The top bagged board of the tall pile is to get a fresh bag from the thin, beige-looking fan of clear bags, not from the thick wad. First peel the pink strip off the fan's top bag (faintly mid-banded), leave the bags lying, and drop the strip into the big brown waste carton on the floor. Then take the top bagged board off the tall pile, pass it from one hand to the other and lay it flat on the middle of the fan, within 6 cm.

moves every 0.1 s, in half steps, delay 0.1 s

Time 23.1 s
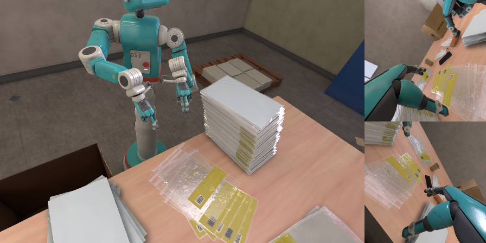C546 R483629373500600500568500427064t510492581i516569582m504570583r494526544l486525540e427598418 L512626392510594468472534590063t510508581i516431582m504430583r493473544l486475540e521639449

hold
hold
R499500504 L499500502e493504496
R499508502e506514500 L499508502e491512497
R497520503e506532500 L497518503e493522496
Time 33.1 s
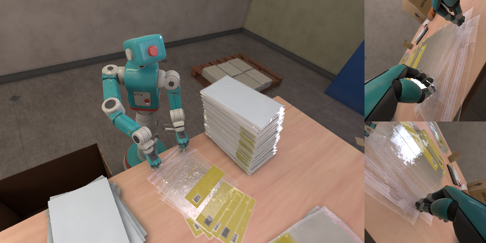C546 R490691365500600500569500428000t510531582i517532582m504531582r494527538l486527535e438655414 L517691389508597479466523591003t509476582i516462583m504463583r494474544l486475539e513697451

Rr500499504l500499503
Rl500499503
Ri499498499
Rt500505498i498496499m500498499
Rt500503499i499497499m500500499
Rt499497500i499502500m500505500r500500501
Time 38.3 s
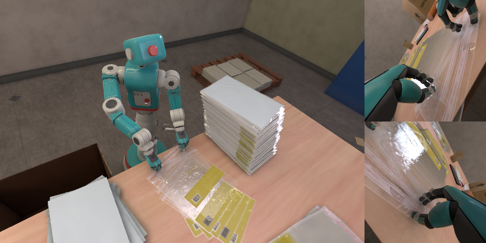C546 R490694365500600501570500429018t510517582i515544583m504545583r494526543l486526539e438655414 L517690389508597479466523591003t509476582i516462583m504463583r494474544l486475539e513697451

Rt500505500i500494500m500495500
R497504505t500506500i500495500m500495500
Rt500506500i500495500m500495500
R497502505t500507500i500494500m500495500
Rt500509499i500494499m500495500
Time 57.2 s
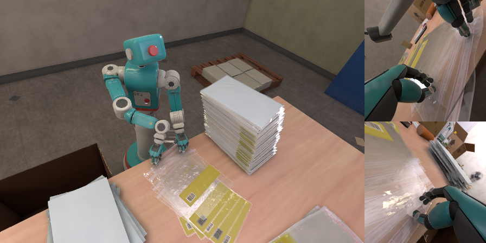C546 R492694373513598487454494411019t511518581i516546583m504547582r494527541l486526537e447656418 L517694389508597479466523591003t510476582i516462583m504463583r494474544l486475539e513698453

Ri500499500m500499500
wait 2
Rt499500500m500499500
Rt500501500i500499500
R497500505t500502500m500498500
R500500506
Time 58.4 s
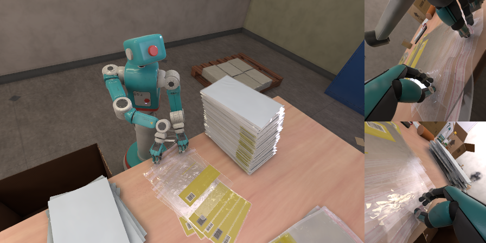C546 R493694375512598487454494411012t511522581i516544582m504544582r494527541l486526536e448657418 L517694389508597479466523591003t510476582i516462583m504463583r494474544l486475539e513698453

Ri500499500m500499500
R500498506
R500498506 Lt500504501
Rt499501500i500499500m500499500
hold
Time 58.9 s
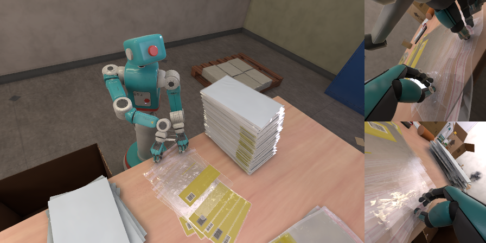C546 R493694376513598487454494411011t511522581i516542582m504543582r494527541l486526536e448657418 L517694389508597479466523591003t510476582i516462583m504463583r494474544l486475539e513698453

hold
Rt500501500i500499500m500499500r500501499
hold
Rt500502500
Ri500499500m500499500
Rm500499500
Rt500500501i500497500m500497501r500499504l501500503
R497500503
Rt500501501i500497501m500497501
Rt500503501i500497501m500496501
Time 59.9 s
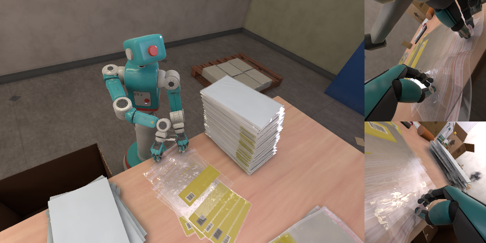C546 R493694376513598487454494411005t510524582i516539582m504539582r494527543l486526539e448657418 L517694389508597479466523591003t510476582i516462583m504463583r494474544l486475539e513698453

R499498502i500496500m500496500 L499498502
Rt500505500i500494499m500495500
Rt500507500i500494499m500495500 Lt500503501
R497500503t500507499m500495500
Rt500507498i499495498m500494499 Lt500502501
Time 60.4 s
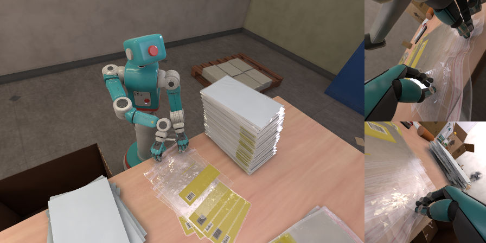C546 R493694376512598487454494411000t510526583i516532583m504535584r494527544l486526539e448657418 L517694389508597479466523591004t510477582i516462583m504463583r494474544l486475539e513698453

Rt500510497i499498499m499496498 L498500501
Rt500514496i498498499m499494497r500500498l500500499
Rl500500498 Lt500502500
Ri499497499
Rr500500498 Lt500501500
Rl500500499
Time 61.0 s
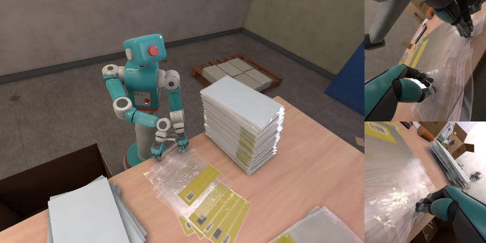C546 R493694376512598487454494411000t510527583i516531582m505534584r494527541l486526537e448657418 L517694389508597479466523591004t510477582i516462583m504463583r494474544l486475539e513698453

hold
Rr500501499
hold
L499502502
hold
Rt501512496 Lt500501500
Ri499498499
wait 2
R497498503
R497494503
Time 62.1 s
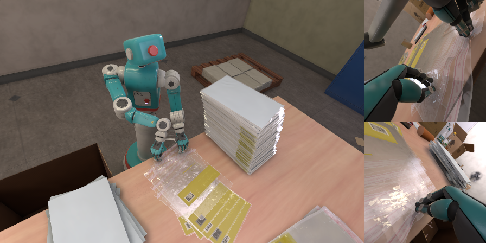C546 R493694376512598487454494411000t510527583i516531582m505534584r494527540l486526536e448657418 L517694389508597479466523591003t510475582i516462583m504463583r494474544l486475539e513698454

R499488502m499494497 Lt501502501
R499486502
R497486503
R496486501 Lt500503501
L498502501
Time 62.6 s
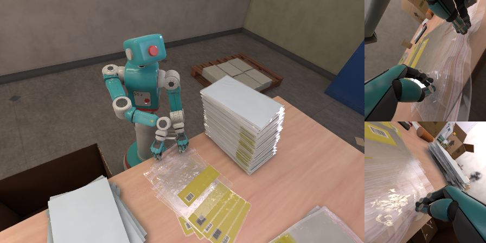C546 R493691376513598487454494411000t510528583i516531582m505534584r494527540l486526536e447655417 L517694389508597479466523591002t510475582i516462583m504463583r494474544l486475539e513698454

hold
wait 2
Lt501504501
R499494502
R497490503
R496484501 Lt501505501
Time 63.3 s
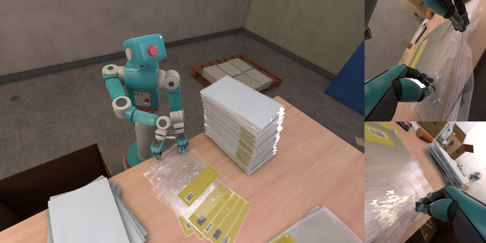C546 R493690376512598487454494411000t510528583i516531582m505534584r494527540l486526536e448655417 L517694389508597479466523591002t510475582i516462583m504463583r494474544l486475539e513698453

R496478499
R496476499
R496480501
R496488501
R496494501
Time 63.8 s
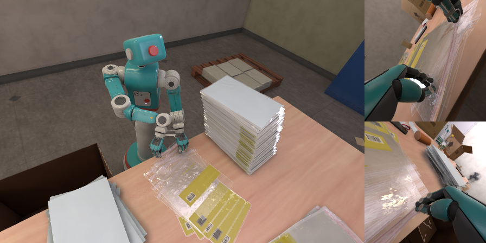C546 R493686375513598487454494411000t510528583i516531582m505534584r494527540l486526536e447653417 L517694389508597479466523591003t510475582i516462583m504463583r494474544l486475539e513698453

Lt500505501
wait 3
Lt500505501
hold
R496496501500498500500
R493496498500496500500
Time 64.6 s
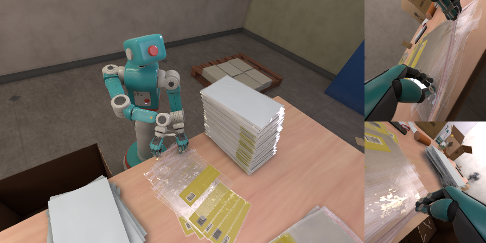C546 R493685375512598487455494411000t510528583i516531582m505534584r494527540l486526536e447652417 L517694389508597479466523591003t510475582i516462583m504463583r494474544l486475539e513698454

R489492491501490502500
R485490486499486502500
R482486481499482502500
R478484477501478504500
R476484476502476506500
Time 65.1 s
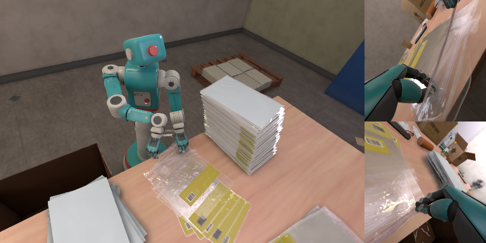C546 R489683371512599488465493406000t510528583i516531582m505534584r494527540l486526536e443651415 L517694389508597479466523591003t510475581i516462583m504463583r494474544l486475539e513698454

R473484475499474504500
R473482475497474505500 Lt501505502
R472482475498472507500e472482492
R472480475499470509500e475478493
R469480474499470509500
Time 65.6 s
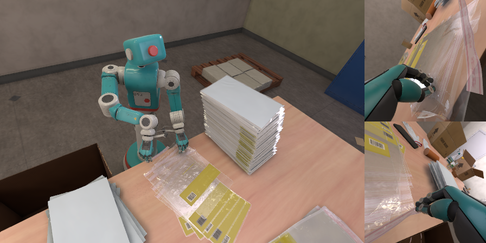C546 R483678364509599491489491401000t510528583i516531582m505534584r494527540l486526536e436648413 L517694389508597479466523591003t510475582i516462583m504463583r494474544l486475539e513698453

R469480474496468507500
R468480476496468507500
R471482480498472507500 Lt500506501
R476484482498476507500
R483488486497482505500
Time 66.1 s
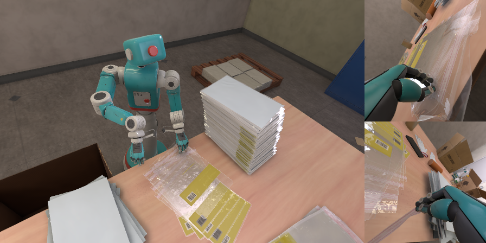C546 R475674357504599490517490402000t510528583i516532582m505534584r494527540l486526536e428645412 L517694389508597479466523591003t510475582i516462583m504463583r494474544l486475539e513698453

R488494493499490502500
R494496500501496502500
R496498501
hold
hold
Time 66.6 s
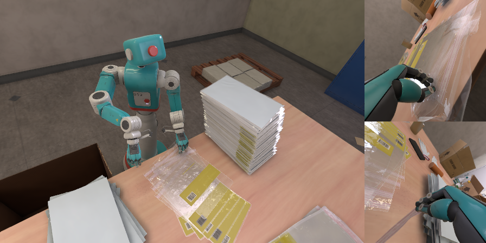C546 R473672355503599490524490403000t510528583i516532582m505534584r494527540l486526536e427645412 L517694389508597479466523591003t510475582i516462583m504463583r494474544l486475539e513698453

hold
Lt501506502
R499500504
hold
Lt501507501
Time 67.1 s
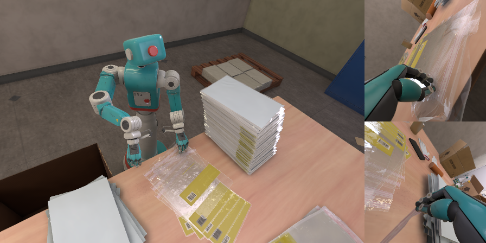C546 R473673355503599490524490403000t510528583i516532582m505534584r494527540l486526536e427645412 L517694389508597479466523591003t510475582i516462583m504463583r494474544l486475539e513698453

hold
R499498504
hold
hold
hold
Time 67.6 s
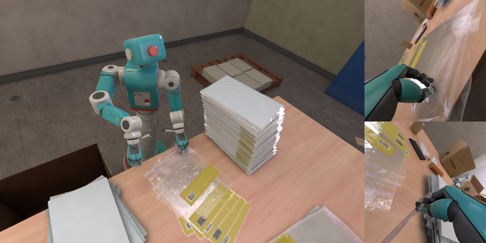C546 R474673355503599490524490403000t511528583i516532582m505534584r494527540l486526536e427645412 L517694389508597479466523591003t510476582i516462583m504463583r494474544l486475539e513698453

hold
R499500502
hold
hold
hold
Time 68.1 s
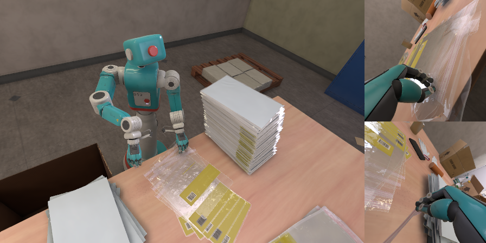C546 R474673355503599490524490403000t511529583i516532582m505534584r494527540l486526536e428645412 L517694389508597479466523591003t510476582i516462583m504463583r494474544l486475539e513698453

hold
hold
hold
hold
hold
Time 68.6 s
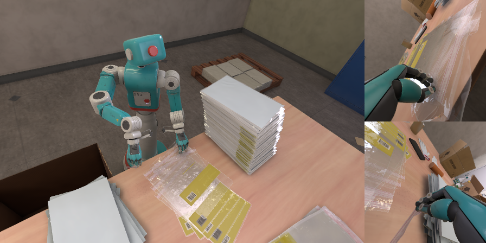C546 R474673355503599490524490403000t511529583i516532582m505534584r494527540l486526536e428645412 L517694389508597479466523591003t510476582i516462583m504463583r494474544l486475539e513698453

hold
hold
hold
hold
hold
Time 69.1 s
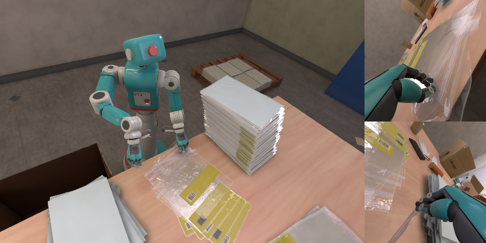C546 R474673355503599490524490403000t511529583i516532582m505534584r494527540l486526536e428645412 L517694389508597479466523591003t510476582i516462583m504463583r494474544l486475539e513698453

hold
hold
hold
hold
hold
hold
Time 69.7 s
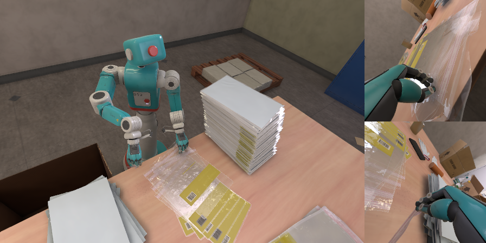C546 R474673355503599490524490403000t511529583i516532582m505534584r494527540l486526536e428645412 L517694389508597479466523591003t510476582i516462583m504463583r494474544l486475539e513698453

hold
Lt500506502
hold
hold
hold
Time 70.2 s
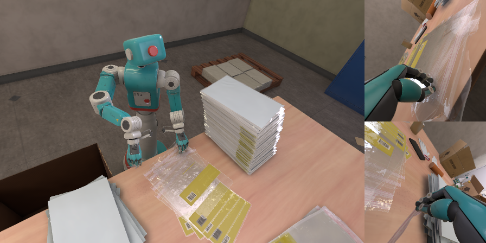C546 R474673355503599490524490403000t511529583i516532582m505534584r494527540l486526536e428645412 L517694389508597479466523591003t510475582i516462583m504463583r494474544l486475539e513698453

hold
hold
hold
Lt501507501
hold
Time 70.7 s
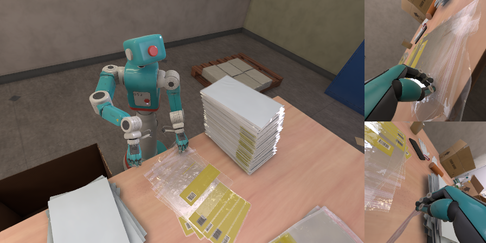C546 R474673355503599490524490403000t511529583i516532582m505534584r494527540l486526536e428645412 L517694389508597479466523591003t510475582i516462583m504463583r494474544l486475539e513698453

hold
hold
hold
hold
hold
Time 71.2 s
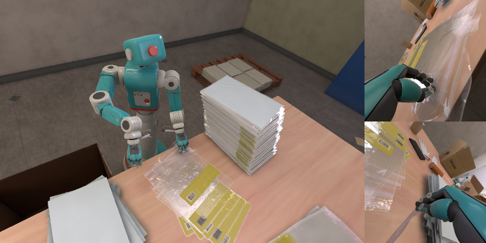C546 R474673355503599490524490403000t511529583i516532582m505534584r494527540l486526536e428645412 L517694389508597479466523591003t510475582i516462583m504463583r494474544l486475539e513698453

Lt500507501
hold
hold
hold
hold
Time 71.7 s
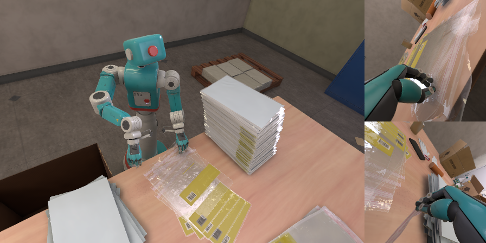C546 R474673355503599490524490403000t511529583i516532582m505534584r494527540l486526536e428645412 L517694389508597479466523591004t510476582i516462583m504463583r494474544l486475539e513698453

hold
hold
Lt501506502
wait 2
R488498508 L498498501
R475498514 L498492499t500506501
R455498522498502499500 L496482495
